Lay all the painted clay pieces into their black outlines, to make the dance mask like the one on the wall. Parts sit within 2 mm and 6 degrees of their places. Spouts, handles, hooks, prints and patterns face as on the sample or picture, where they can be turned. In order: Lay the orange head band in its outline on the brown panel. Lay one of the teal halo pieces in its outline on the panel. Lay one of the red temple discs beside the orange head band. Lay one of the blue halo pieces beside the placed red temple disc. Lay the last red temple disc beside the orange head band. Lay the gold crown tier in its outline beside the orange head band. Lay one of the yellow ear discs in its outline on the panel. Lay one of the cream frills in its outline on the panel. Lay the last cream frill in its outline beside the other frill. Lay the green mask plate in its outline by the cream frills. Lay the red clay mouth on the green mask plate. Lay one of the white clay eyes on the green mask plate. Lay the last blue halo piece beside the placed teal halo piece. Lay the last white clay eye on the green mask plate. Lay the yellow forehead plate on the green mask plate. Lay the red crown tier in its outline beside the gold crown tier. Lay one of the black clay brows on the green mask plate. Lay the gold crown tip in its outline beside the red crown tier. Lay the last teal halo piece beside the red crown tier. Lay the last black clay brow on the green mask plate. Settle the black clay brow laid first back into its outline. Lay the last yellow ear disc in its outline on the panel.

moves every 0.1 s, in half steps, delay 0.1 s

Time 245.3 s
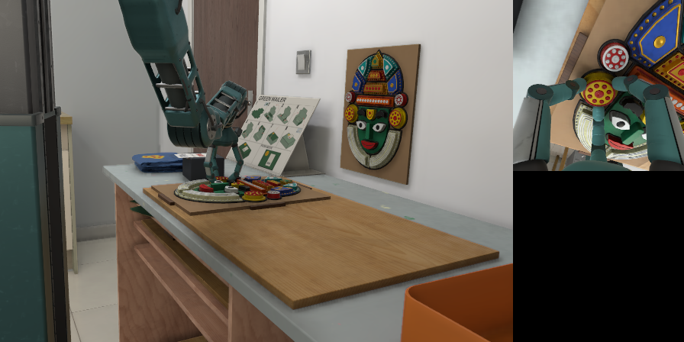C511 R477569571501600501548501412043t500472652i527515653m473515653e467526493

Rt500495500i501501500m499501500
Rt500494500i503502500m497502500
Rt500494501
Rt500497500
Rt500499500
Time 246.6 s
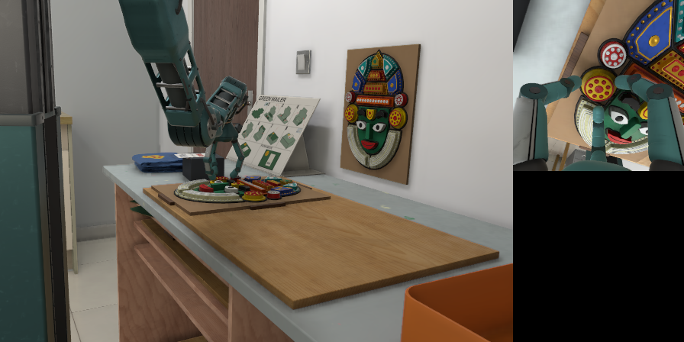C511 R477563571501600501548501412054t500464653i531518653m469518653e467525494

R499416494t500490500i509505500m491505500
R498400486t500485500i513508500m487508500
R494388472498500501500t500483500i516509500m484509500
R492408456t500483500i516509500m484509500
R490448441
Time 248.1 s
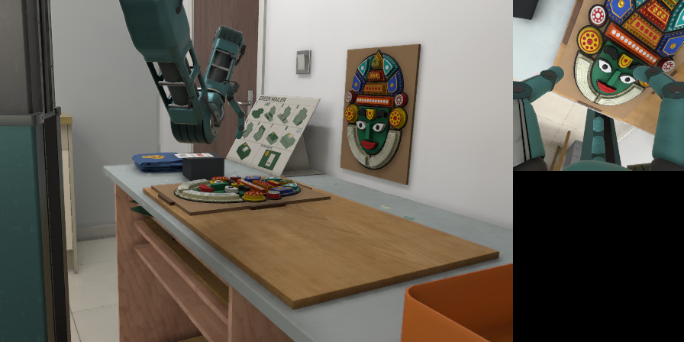C511 R474536556500600500548500412106t500439653i553531653m447531653e468524495

hold
hold
hold
hold
hold
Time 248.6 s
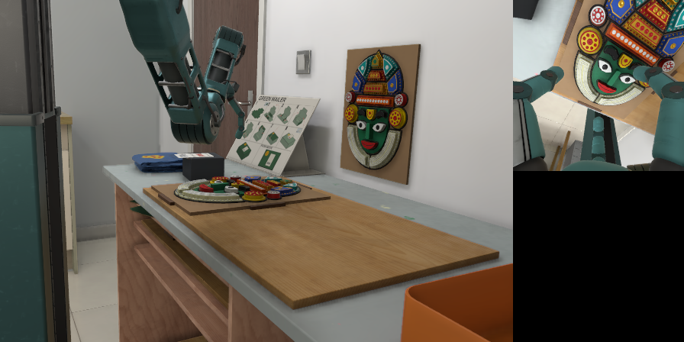C511 R474536556500600500548500412106t500439653i553531653m447531653e468524495

done
